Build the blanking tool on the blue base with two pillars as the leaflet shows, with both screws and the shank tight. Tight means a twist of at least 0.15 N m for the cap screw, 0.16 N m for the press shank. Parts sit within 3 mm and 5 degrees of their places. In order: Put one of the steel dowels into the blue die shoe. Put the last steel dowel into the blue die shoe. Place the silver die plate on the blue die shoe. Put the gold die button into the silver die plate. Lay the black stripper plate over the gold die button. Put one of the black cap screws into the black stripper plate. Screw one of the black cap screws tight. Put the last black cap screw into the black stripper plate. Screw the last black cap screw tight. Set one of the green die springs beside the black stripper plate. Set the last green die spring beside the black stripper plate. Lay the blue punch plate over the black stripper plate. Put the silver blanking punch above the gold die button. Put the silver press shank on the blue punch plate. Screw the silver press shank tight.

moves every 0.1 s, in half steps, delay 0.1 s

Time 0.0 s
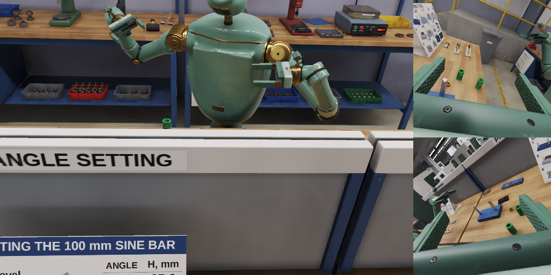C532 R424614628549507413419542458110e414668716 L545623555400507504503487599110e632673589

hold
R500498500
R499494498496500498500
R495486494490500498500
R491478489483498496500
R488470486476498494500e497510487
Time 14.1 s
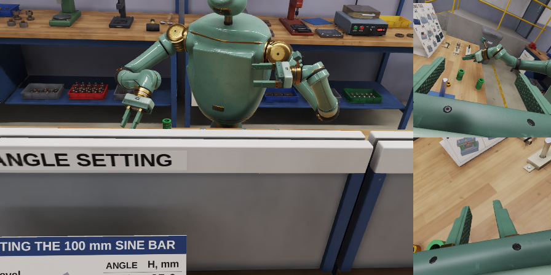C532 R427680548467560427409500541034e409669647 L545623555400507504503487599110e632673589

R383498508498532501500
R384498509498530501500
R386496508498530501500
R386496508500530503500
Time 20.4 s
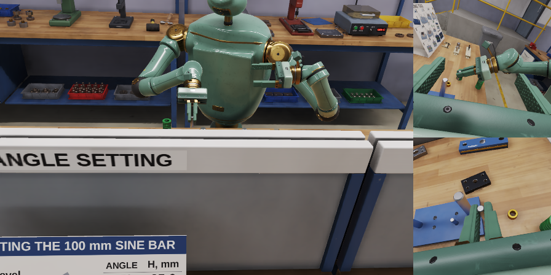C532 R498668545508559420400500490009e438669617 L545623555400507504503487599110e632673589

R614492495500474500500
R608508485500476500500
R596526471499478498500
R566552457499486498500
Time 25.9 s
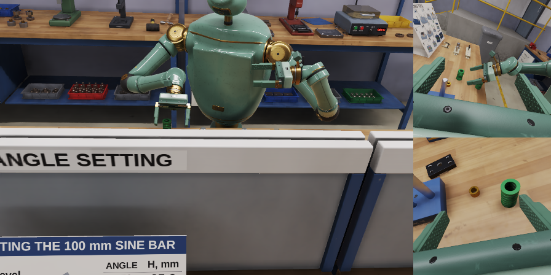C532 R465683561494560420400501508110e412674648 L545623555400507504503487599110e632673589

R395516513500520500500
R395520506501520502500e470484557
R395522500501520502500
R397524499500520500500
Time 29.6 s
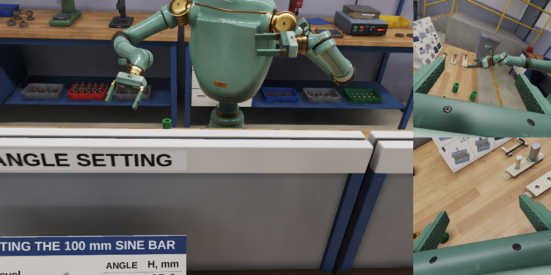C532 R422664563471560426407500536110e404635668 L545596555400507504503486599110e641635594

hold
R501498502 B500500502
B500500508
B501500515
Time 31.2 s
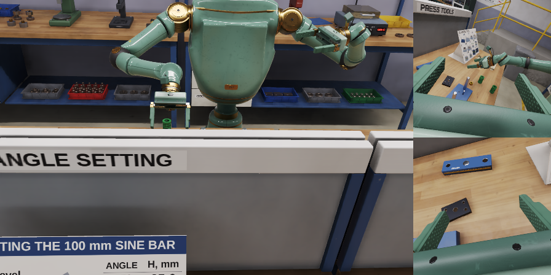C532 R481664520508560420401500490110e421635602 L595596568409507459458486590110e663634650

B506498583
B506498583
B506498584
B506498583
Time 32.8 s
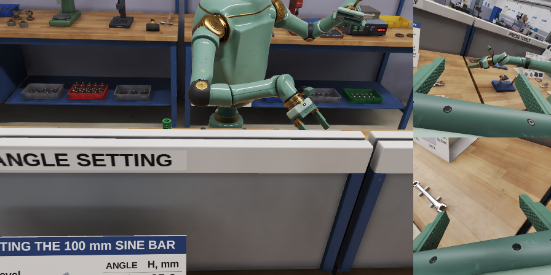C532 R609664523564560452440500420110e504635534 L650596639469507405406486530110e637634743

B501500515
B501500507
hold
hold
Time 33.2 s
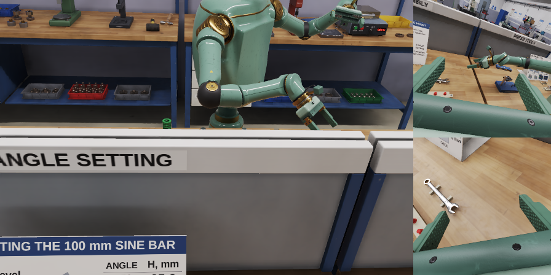C532 R614664526566560454443500418110e508635534 L651596643473507404405486526110e635634746

hold
R485506473500506500500
R470516444500512500500
R457522421500516500500
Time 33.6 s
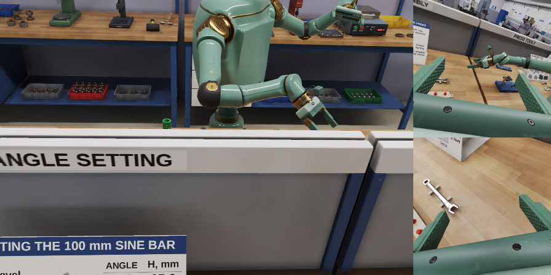C532 R612665522564560452441500419110e505634533 L651596643472507404405486526110e635634745

R450526411500518500500
R449528407500518500500
R447528404500520500500
R448526405500520500500
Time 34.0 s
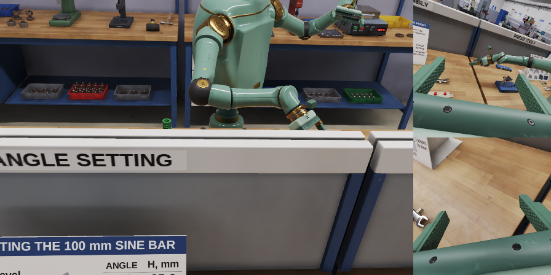C532 R602671502557560444431500428110e498631533 L651596643472507404405486527110e635634745

R448526405500520500500
R449526407500520500500
R448526405500520500500
R448526405500520500500
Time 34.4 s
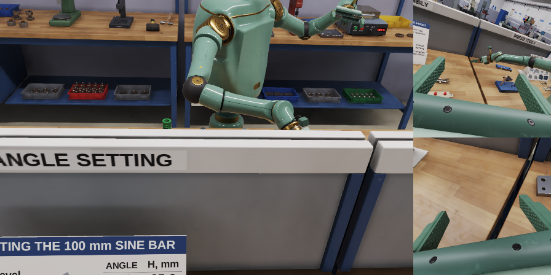C532 R591677482549560437421500439110e495630533 L651596643472507404405486526110e635634745

R447526406500520500500
R448526408500520500500
R449526407500520500500
R451528408500518500500
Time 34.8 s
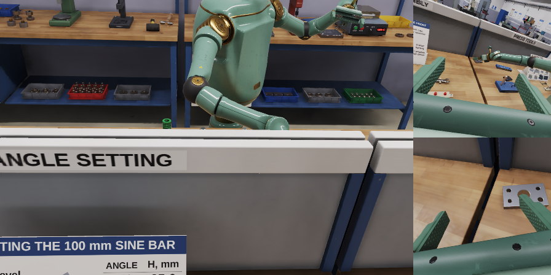C532 R579683461539561431413501452110e498631533 L651596643472507404405486526110e635634745

R452530412500518500500
R464532436498514501500
R478532458498510501500
R490522482
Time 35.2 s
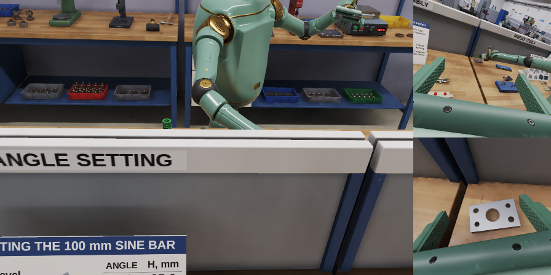C532 R570690444530561427408500462110e505633533 L651596643472507404405486526110e635634745

hold
hold
hold
hold
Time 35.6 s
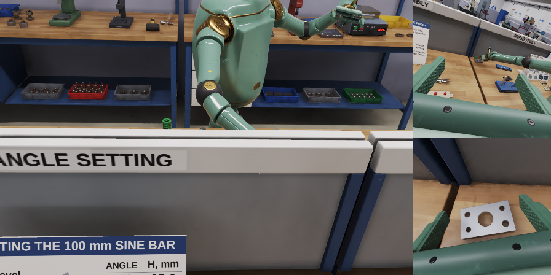C532 R569692443529561426407500463110e506634533 L651596643472507404405486526110e635634745

hold
R502500499
R503500497
hold
hold
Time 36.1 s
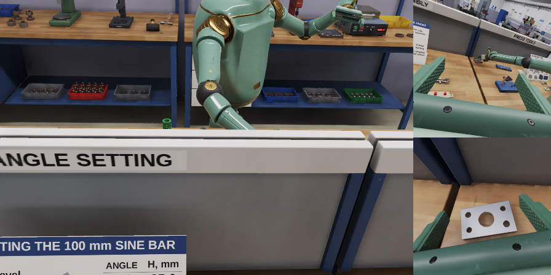C532 R570692443529561426407500463110e507634533 L651596643472507404405486527110e635634745

hold
R494516508500502500500
R492534512
R495536507500502500500
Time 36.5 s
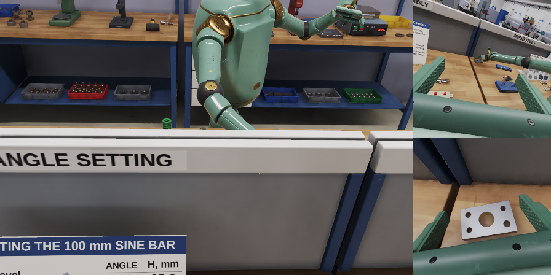C532 R569695444529561426407500464110e507636534 L651596643472507404405486527110e635634745

R499532498
R502518499
hold
hold
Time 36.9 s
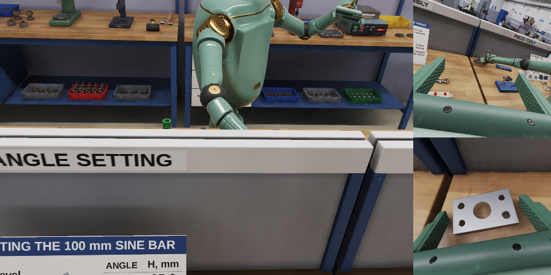C532 R569700444528561426406500465110e510638535 L651596643472507404405486526110e635634745

R499498498500500500460
R500500500500500500460
R500500500500500500460
R500500500500500500490
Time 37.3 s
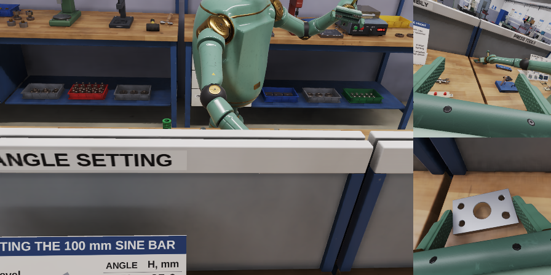C532 R569700444528561426406500465092e510638535 L651596643472507404405486527110e635634745

R500500500500500500490
R500500500500500500490
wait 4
R498488501
R501474504
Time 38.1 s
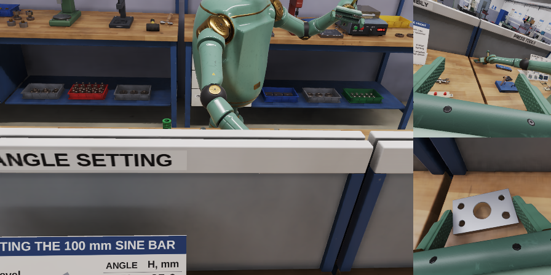C532 R569700444528561426406500465092e510637535 L651596643472507404405486526110e635634745

R507446518500498500500
R514430538499496498500
R525436566499492498500
R537452589499490498500
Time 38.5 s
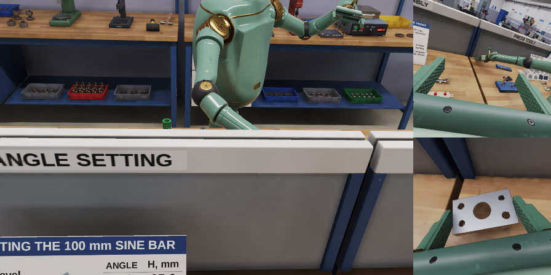C532 R572688452530561427408500462092e500633533 L651595643472507404405486527110e635634745

R543464600499490498500
R544466601500488497500
R542466598500488500500
R540468597500488500500
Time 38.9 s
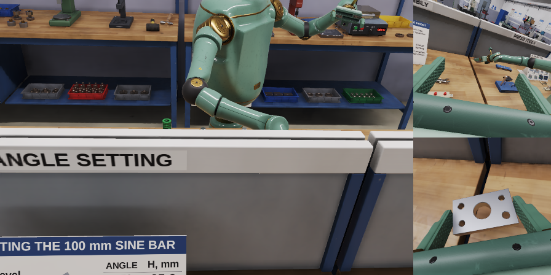C532 R581682473536561430411500454092e494631533 L651596643472507404405486527110e635634745

R536472585499490498500
R526478562499494498500
R516486534
hold
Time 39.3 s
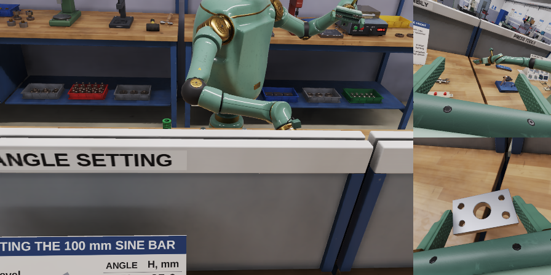C532 R587678487539561431413500450092e495632534 L651596643472507404405486527110e635634745

R501494502499498498500
hold
hold
hold
hold
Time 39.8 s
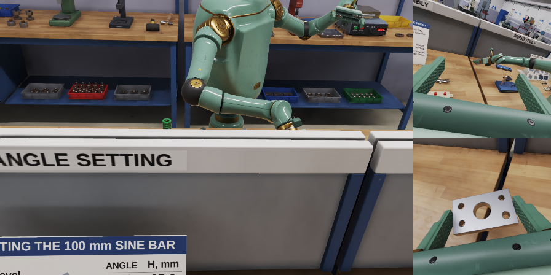C532 R587678487540561432414500449092e494632534 L651596643472507404405486527110e635634745

hold
R497494503
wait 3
B500500498
B499499491
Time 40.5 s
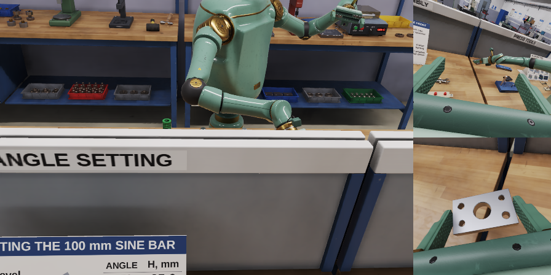C532 R587678487540561432414500450092e494632534 L651596643472507404405486527110e636634745

B498497480
B498496469
B497495459
B496493451
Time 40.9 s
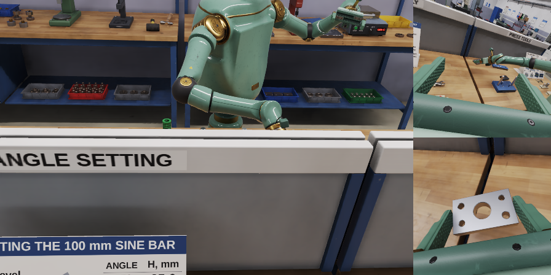C532 R570678482534561428410500457092e481632537 L648596632464507407407486535110e641634735

B495492442
B495492435
B495491429
B494490426
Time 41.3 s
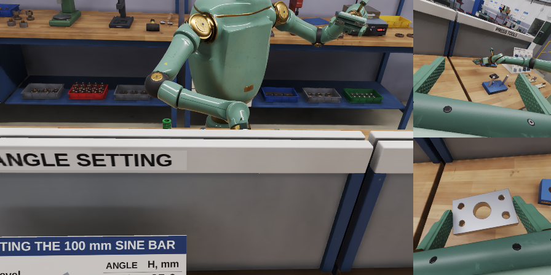C532 R531678477520561423403500475092e455632548 L636596609447507416416486552110e649634712

B493489422
B493490421
B494490420
B494490422
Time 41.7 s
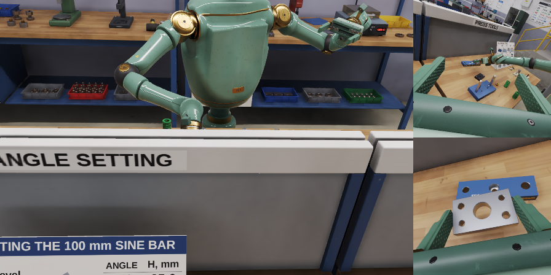C532 R482678481501561421400500499092e425632567 L616596584429507430430486570110e653634681

B494490424
B494491430
B495491436
B496492443
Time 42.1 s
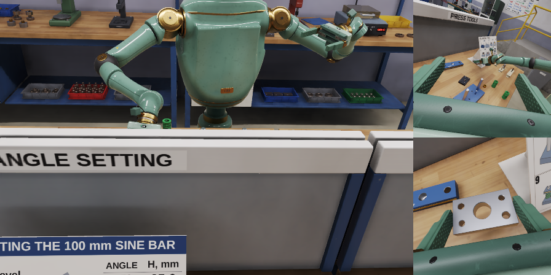C532 R441678494484561422402500520092e403632591 L593596567415507447447486584110e650634654

B496494451
B497495460
B498496471
B498497482
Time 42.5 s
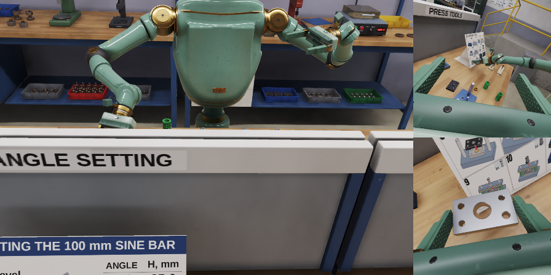C532 R419678506475561425405500532092e393632606 L578595559410507458457486589110e646634638

B499499491
hold
hold
hold
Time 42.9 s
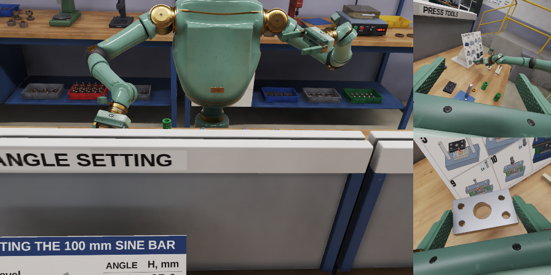C532 R416677507473561425406500533092e392632608 L577596558409507459459486590110e645634636

hold
R529486512500496500500
R560474525500494500500
R585470538497492500500
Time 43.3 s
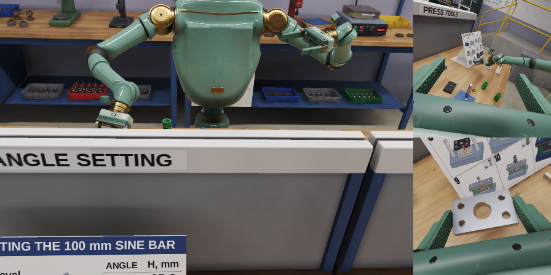C532 R422675510475561425405500531092e392632608 L577596558409507459459486590110e645634637

R598476548497490500500
R599486555500488500500
R599494560500488500500
R597500565500488500500
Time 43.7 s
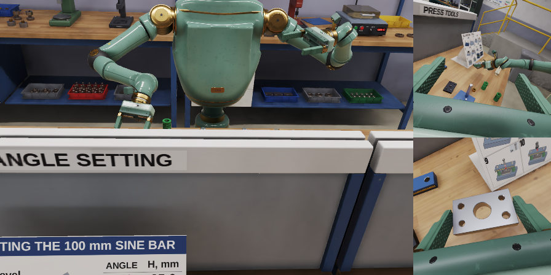C532 R442673521481561423403500524092e396637607 L577596558409507459459486590110e645634637

R597504567499488498500
R594504567499490498500
R595506569500490500500
R595504569498490501500
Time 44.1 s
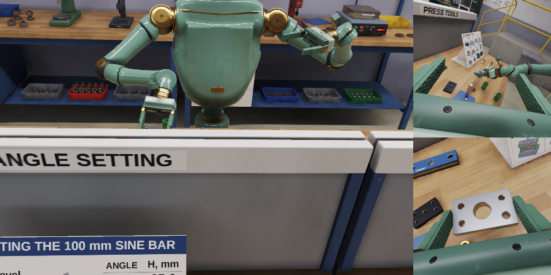C532 R463674535487561422401500516092e404647606 L577596558409507459459486590110e645634637

R594504567497488500500
R595506569499488498500
R595506566500490500500
R597504559500490500500
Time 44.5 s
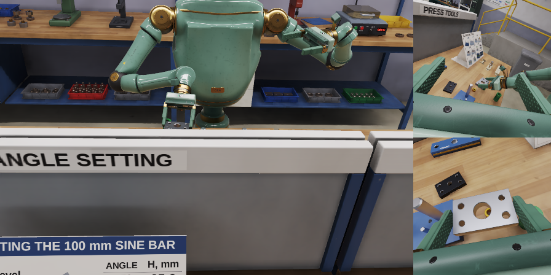C532 R483676549493561421400499509092e418660607 L577596558409507459459486590110e645634637

R603502547499488498500
R606502517499488498500e585524480
R605500484499488498500e583504461
R599502455500488500500e574488448
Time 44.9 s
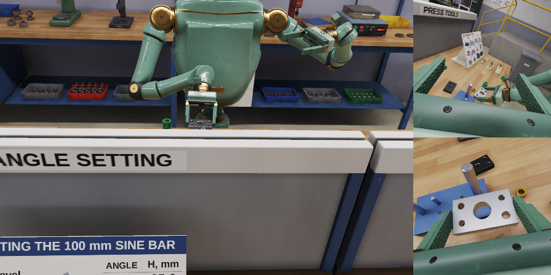C532 R505677553499560420400500501092e437666603 L577595559409507459459486590110e645634637

R584504441500490500500
R558516448499492498500
R534528469
R512520487
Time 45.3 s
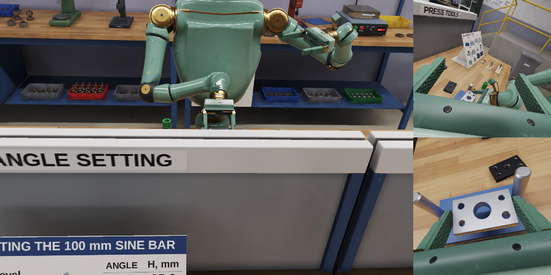C532 R519682542504560420400500495092e447662594 L577596558409507459459486590110e645634637

R503504497
hold
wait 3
R498498501
R497498503
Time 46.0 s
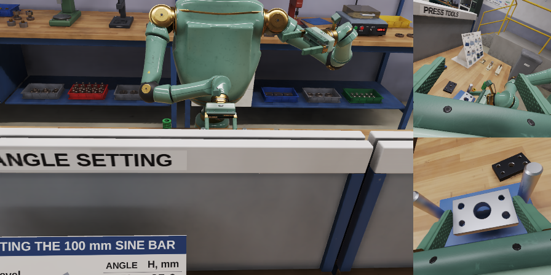C532 R519683542504561421400500495092e447662594 L577596558409507459459486590110e645634637

hold
hold
hold
R509498482500500500500
R516502466501500502500
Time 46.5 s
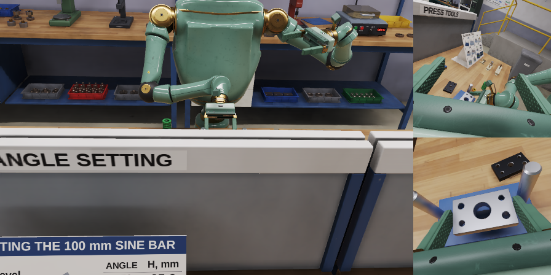C532 R519683541504561421400500495092e447662593 L577596558409507459459486590110e645634637

R512506474
R503510492
R500510503
R497510503
